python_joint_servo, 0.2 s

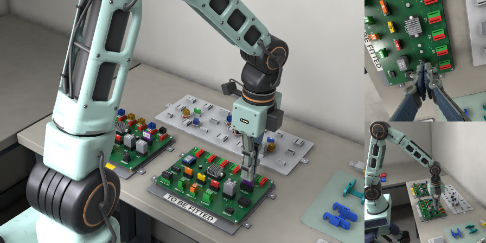R joints -5 16 -19 119 7 47 69, 423 -84 62, 0 0 -100, 100 5 -1, 0. Torso joints 313. Base. Camera -336 -493 749, 66 51 -55, 63 -78 3
arm.servo_j([-0.088, 0.276, -0.336, 2.074, 0.119, 0.813, 1.199])
arm.gripper.move(0.000)
torso.move(0.313)
base.move(0.000, 0.000, 0.000)

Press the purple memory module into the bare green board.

arm.servo_j([-0.082, 0.298, -0.331, 2.081, 0.131, 0.786, 1.189])
